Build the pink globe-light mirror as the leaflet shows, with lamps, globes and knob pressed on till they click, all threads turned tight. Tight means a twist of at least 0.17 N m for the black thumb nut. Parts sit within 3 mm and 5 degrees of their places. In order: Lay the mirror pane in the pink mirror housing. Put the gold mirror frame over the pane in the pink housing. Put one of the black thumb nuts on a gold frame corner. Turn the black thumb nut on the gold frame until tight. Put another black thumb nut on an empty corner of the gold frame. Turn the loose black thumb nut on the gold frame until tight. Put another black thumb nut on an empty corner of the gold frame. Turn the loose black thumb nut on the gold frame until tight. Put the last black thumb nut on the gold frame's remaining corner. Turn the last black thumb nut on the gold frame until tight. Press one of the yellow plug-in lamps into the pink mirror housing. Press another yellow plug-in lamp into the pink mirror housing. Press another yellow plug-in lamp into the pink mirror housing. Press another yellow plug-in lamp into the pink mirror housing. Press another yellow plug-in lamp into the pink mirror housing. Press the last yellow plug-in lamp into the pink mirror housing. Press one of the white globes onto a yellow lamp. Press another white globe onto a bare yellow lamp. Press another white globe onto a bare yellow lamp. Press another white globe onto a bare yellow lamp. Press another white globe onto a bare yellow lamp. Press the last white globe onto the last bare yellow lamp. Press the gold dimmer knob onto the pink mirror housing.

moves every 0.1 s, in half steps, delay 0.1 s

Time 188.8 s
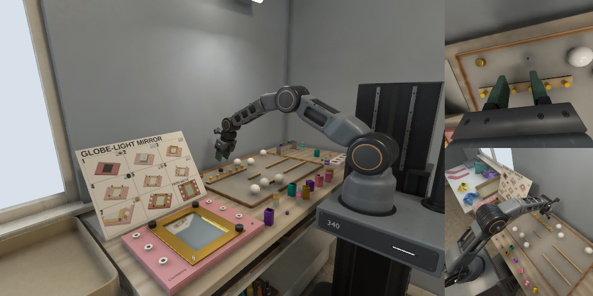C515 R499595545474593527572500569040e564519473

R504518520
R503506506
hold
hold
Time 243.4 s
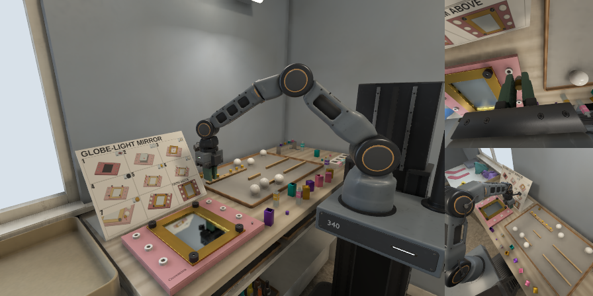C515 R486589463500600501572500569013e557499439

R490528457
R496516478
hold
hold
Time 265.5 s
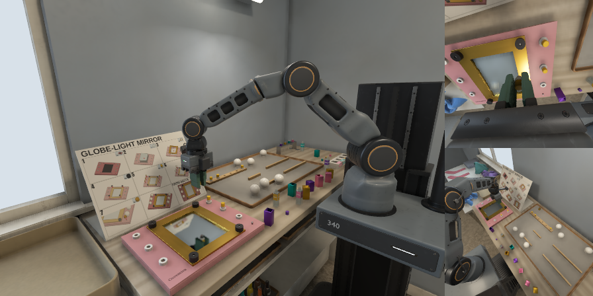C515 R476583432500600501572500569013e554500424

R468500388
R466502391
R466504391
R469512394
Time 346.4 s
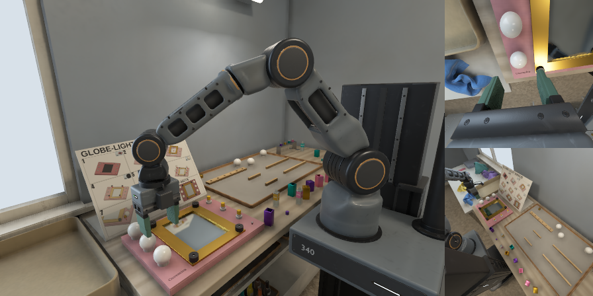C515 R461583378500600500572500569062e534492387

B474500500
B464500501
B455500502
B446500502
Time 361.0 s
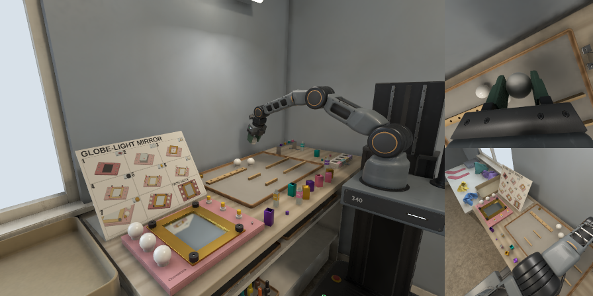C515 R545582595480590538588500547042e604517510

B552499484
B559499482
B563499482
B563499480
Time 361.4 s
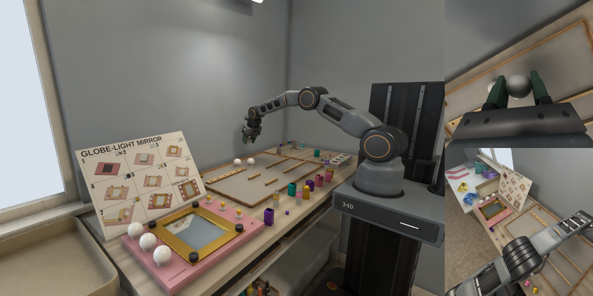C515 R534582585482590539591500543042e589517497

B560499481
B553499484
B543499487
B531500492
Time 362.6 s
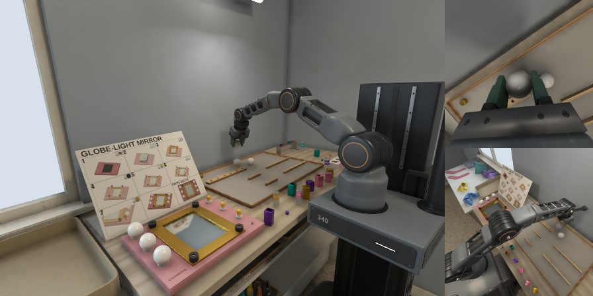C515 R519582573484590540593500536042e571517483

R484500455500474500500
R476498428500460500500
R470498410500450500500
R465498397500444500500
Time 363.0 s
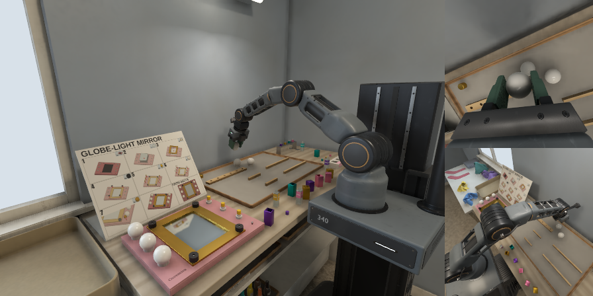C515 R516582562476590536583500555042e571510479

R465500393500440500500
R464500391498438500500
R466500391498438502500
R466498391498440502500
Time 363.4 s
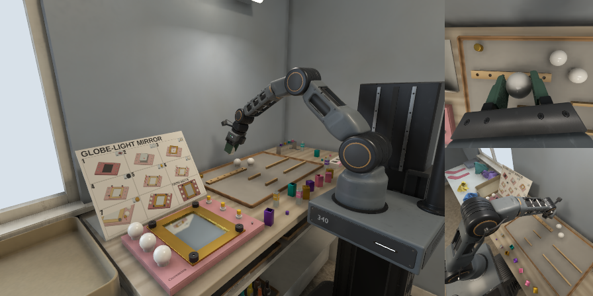C515 R507582537462590521548500588042e573498468

R466500389500440500500
R464500389500438500500
R466500389500438500500
R468498390498438500500
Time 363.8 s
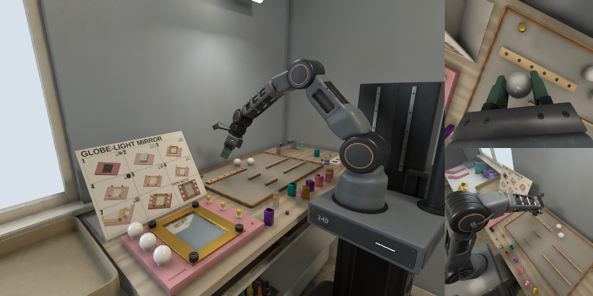C515 R501582517457590506512499599042e573494462

R468498390498438500500
R468500388498438500500
R468500388500440500500
R470502390500442500500
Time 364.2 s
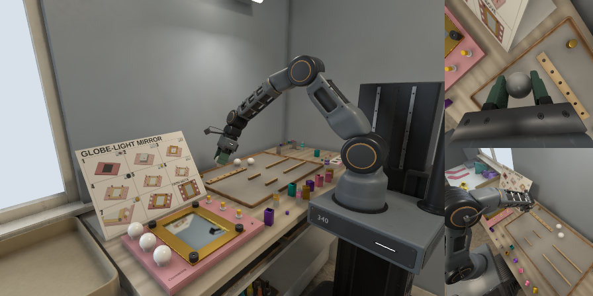C515 R495582494459590486469500595042e570492456

R470506390498444500500
R473516394498454500500
R475526400500466500500
R480536407500478500500
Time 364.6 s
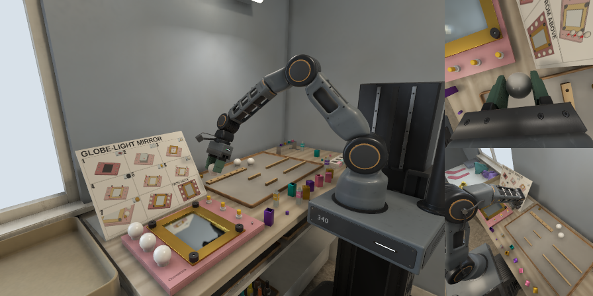C515 R488584472467590473437500578042e566492450

R485540417498488500500
R488536435
R492528455
R494516476500500502500
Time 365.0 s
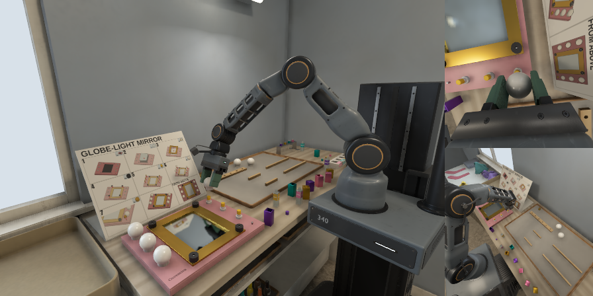C515 R485593455469590470431501572042e560494445

hold
R500500500
hold
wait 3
R498516498
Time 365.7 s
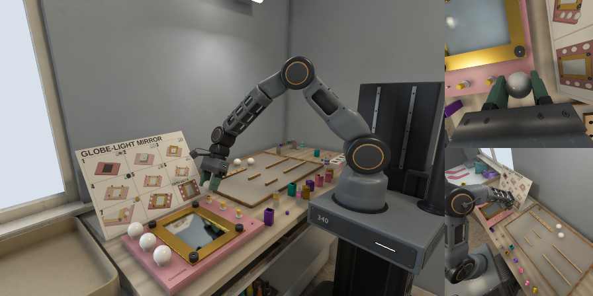C515 R485594454468590470431500572042e560494444

R498534496
R498540496
R500532498
R500524500
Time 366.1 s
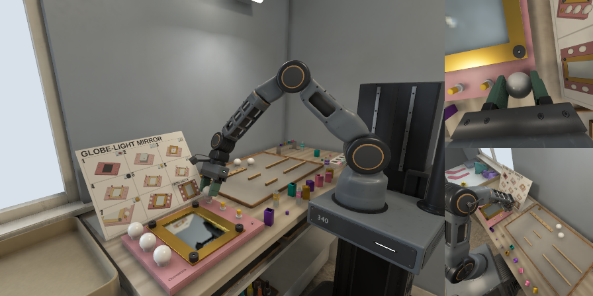C515 R484600454468590470431500572042e558497445

R500520500
R500516500
R500516500
R498516500
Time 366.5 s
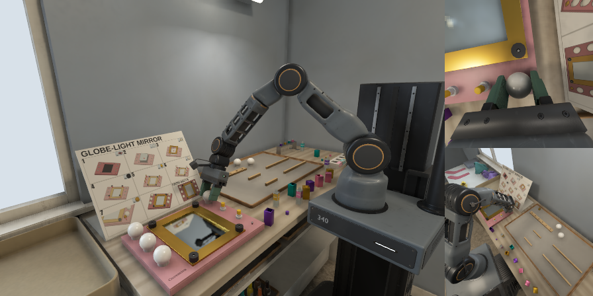C515 R484604454468590470431500572042e556499446

R498518498
R498524498
R496528496
hold
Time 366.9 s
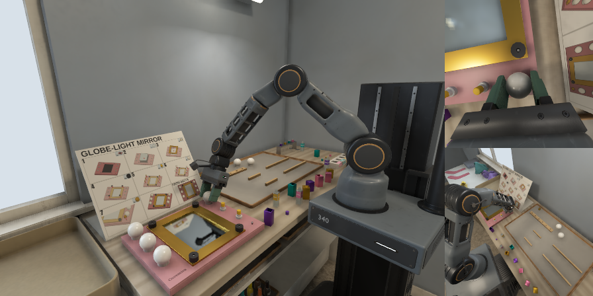C515 R484604454468590469431500572042e555499446

hold
R498520498
R498512498
R500504500
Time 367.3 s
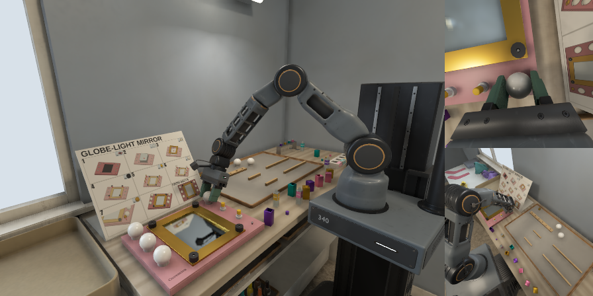C515 R484604454467589470431499572042e555499446

R500496500
R500494500
R500494500500500498500
hold
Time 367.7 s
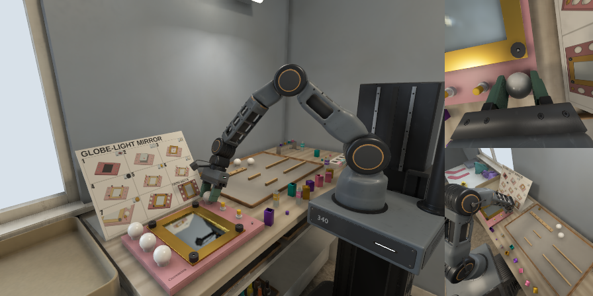C515 R484604454468590470431499572042e555499446

hold
R500494500500500498516
hold
hold
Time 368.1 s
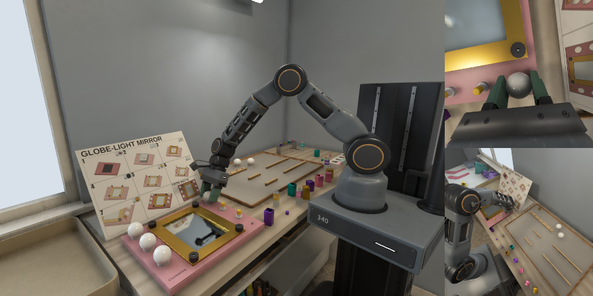C515 R484604454468590471431499572047e555499446

hold
hold
hold
hold
hold
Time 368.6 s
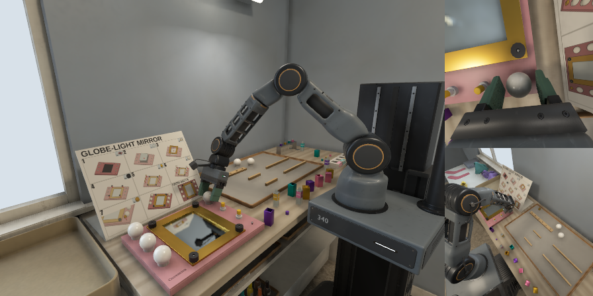C515 R484603454469590470431500572058e555499446

R500474500498500500504
R500444502
R505416514500506500500
R508408527500514498500
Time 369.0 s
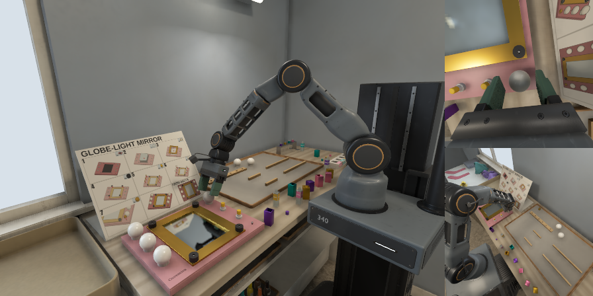C515 R485593455468590470432500573059e560494444

R516424551500524496500
R522452572499532494500
R525480584499538494500
R524496586499540494500
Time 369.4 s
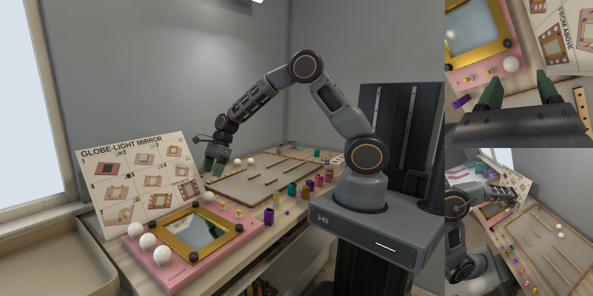C515 R488582466466591476446502584062e567490445

R525502584501538494500
R525502584501538494500
R525500584502538496500
R525500584500540496500
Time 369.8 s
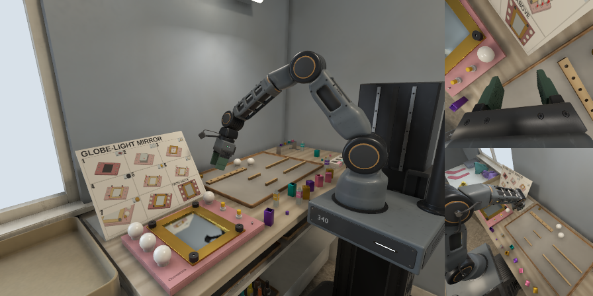C515 R494582484464592486472504596062e569490450

R527500584499540494500
R527502584499538494500
R525502584501538494500
R527500584501540494500
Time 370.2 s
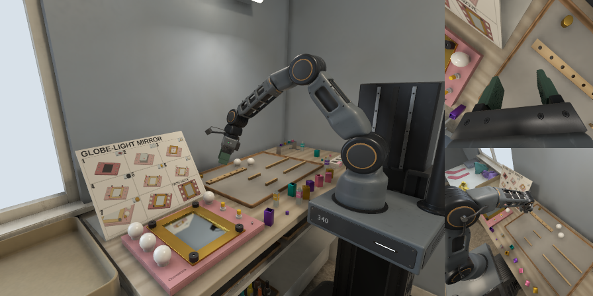C515 R500582504465594497503504600062e571492457

R527500582501540494500
R527500584499538494500
R527502584499538494500
R527500584502538496500
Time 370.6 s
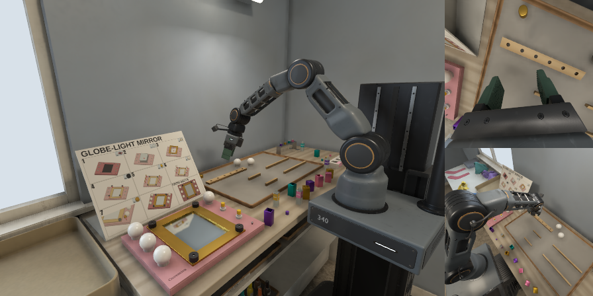C515 R505582519469595505528504596062e572494461

R527500582502540496500
R527500584499540494500
R530506588499538494500
R532510592501536494500
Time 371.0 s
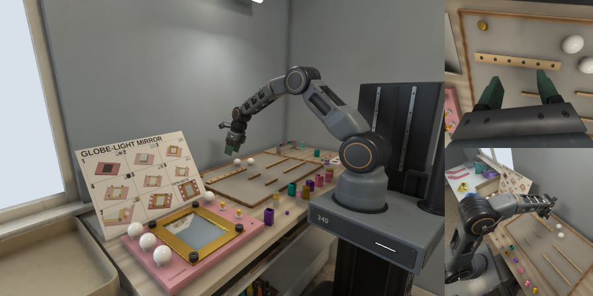C515 R512583539476596514557502582062e571501470

R532520594502532496500
R530532592500526496500
R528544586500516498500
R525548576502508500500
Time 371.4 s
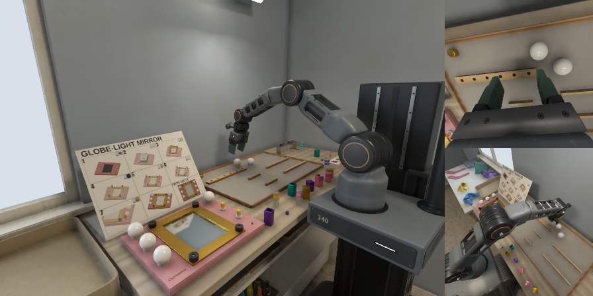C515 R518588555482597517571501571062e571510478

R519544561
R514534543
R506518522500500500500
R503506508
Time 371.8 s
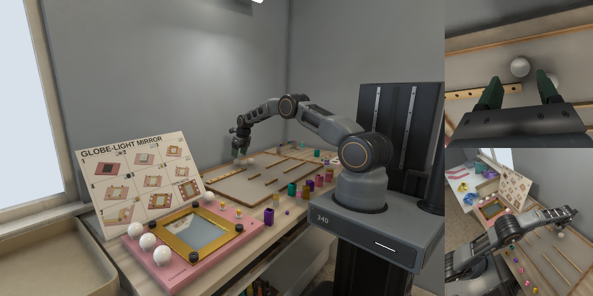C515 R522596567482597518572500569062e571523487

hold
hold
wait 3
R492514505
R487528511
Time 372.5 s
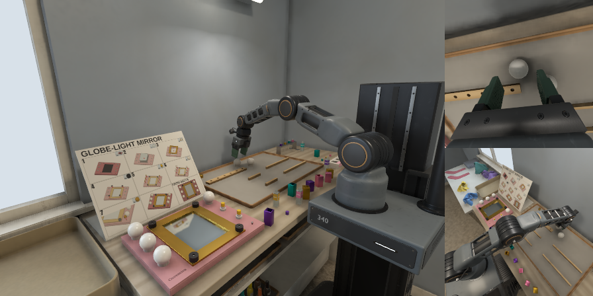C515 R522596567482597518572500569062e571524487

R487538509
R493532507
R498528502
R500526502
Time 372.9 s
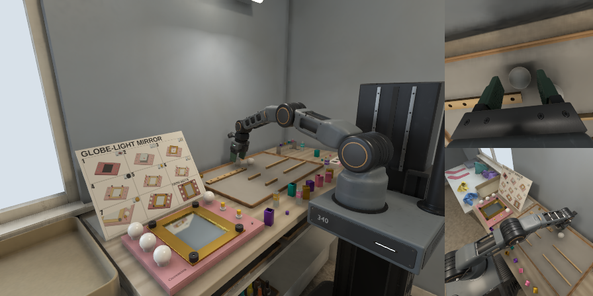C515 R519604569482597518572500569062e569532490

R502528500
R500524500
R500514500
hold
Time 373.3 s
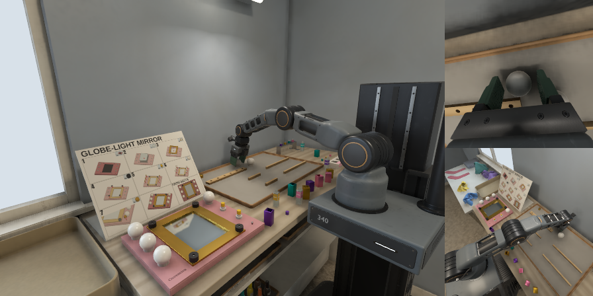C515 R520608569482597518572500569062e569535490

hold
R500500500500500500460
R500500500500500500460
R500500498500500500460
R500500498500500500460
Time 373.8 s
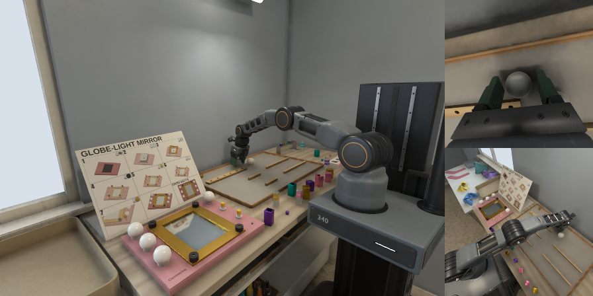C515 R520609569482597518572500569053e569535490

R500500500500500500460
R500500500500500500490
R500496500500500500490
R500474500500500500490
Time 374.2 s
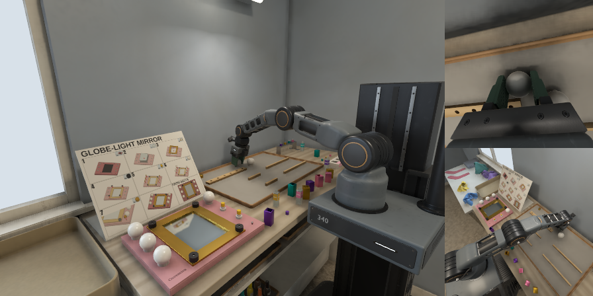C515 R520609569482597518572500569042e569535490

R500446500
R500414496
R499398488
R495404460500502500500
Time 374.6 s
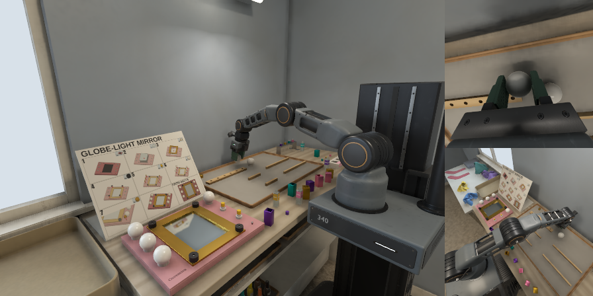C515 R519596569482597519572500569042e570526488

R490426431500506500500
R484456403500508498500
R482482391500508498500
R482498387498506500500
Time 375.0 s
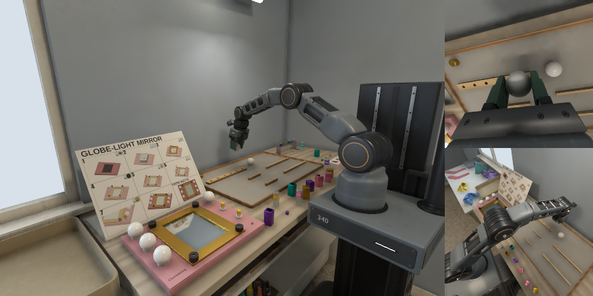C515 R518583556483597520575500567042e571510479

R482500385498508500500
R482500385498508500500
R480500385500508498500
R482500385500508498500
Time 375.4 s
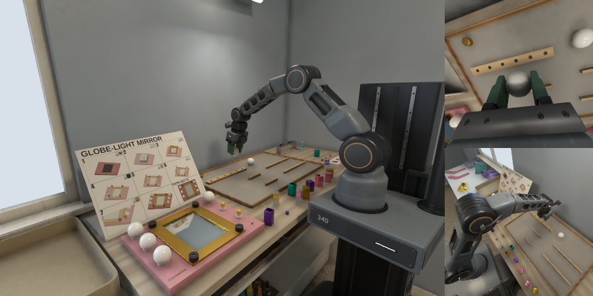C515 R513582533484597520578500562042e572497465

R482502385498508500500
R482502387498506500500
R482500387500506500500
R482500385500508500500
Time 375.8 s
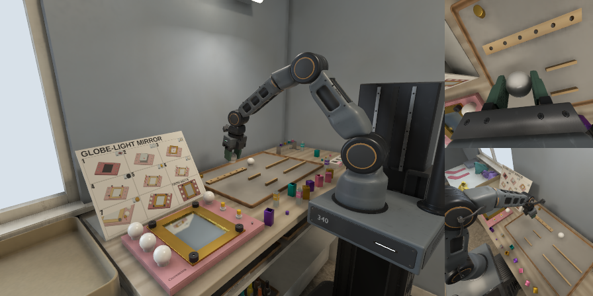C515 R509583506485597521582500558042e573488450

R482500385498508500500
R482500387498508500500
R482500387498508498500
R482502387500508498500
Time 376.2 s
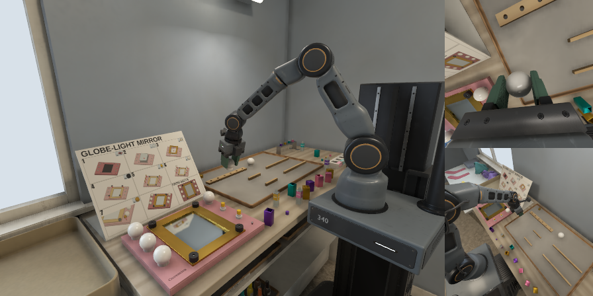C515 R505582482486596522585500553042e573484440

R482508389500506500500
R483516393498506500500
R483524399498504500500
R484534407
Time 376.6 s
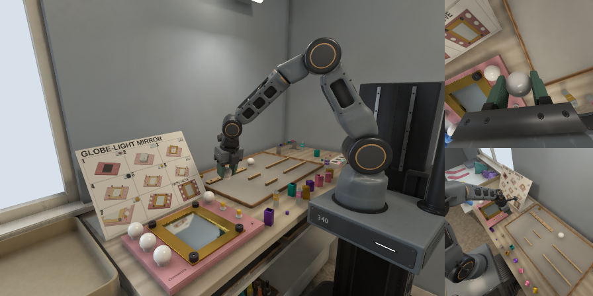C515 R501585459488597523587500549042e571484432

R487540417500502500500
R490538433
R492530453
R496516474
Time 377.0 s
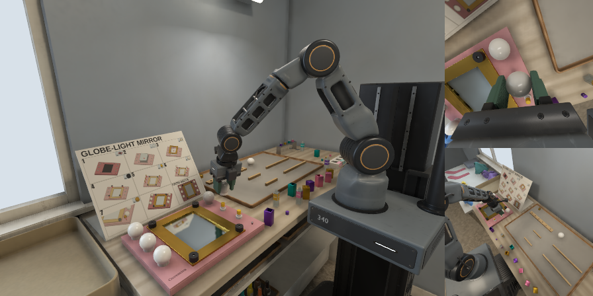C515 R499591445488597523588500548042e567486428

hold
hold
hold
hold
hold
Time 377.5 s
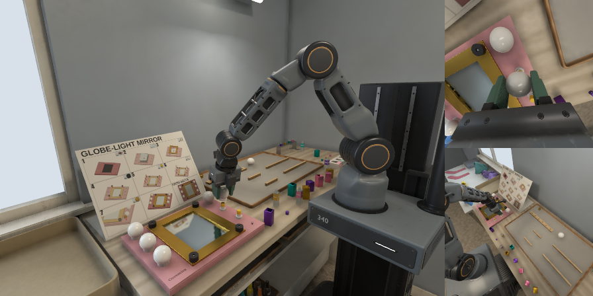C515 R498593441488597523588500548042e566487426

hold
R500520500
R498540500
R498542500
R500532500
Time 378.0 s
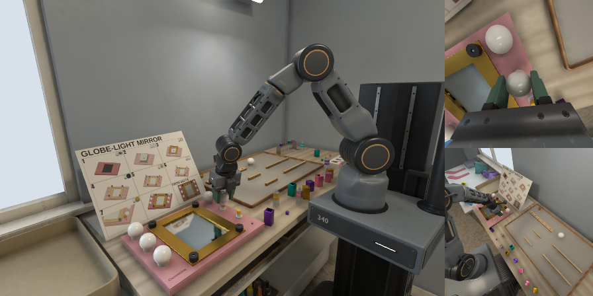C515 R498599441488597523588500548042e563489427

R502522502
R500520502
R498518500
R500520500
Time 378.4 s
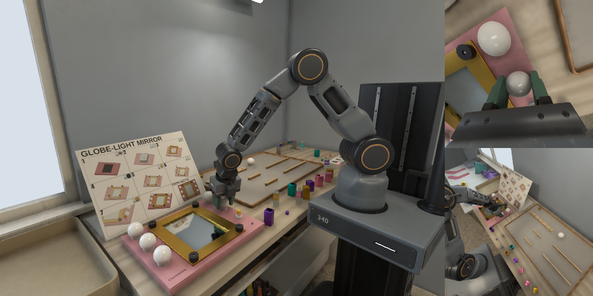C515 R498604442488597523588500548042e559491427

R500522502
R500528502
R498528502
hold
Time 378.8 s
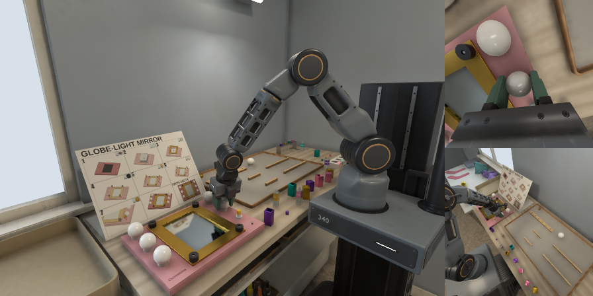C515 R498604441487596523588501548042e559492427

R498528502
hold
R500524502
R500516502
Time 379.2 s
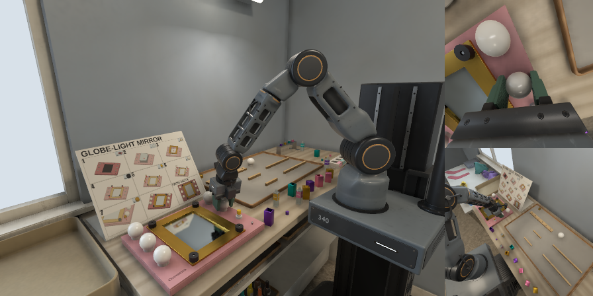C515 R498604442487596523588500547041e559492427

R500508502
R500502500
R500494500
hold
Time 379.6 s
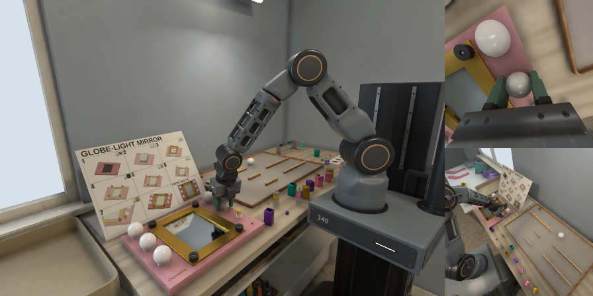C515 R498604442488597523588500548041e559492427

hold
R500492500500500500517
hold
hold
hold
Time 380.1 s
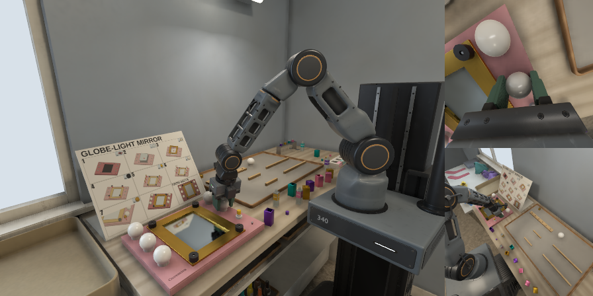C515 R498604442488597522588500548045e559492427

hold
hold
hold
hold
R500474500500500500504
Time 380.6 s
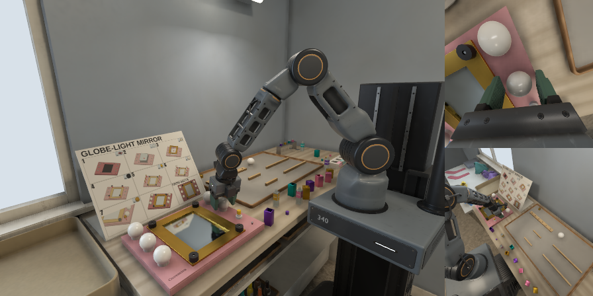C515 R498603442488597522588500548058e560491427

R502444502
R505416514500498500500
R511410531
R520426563498496498500
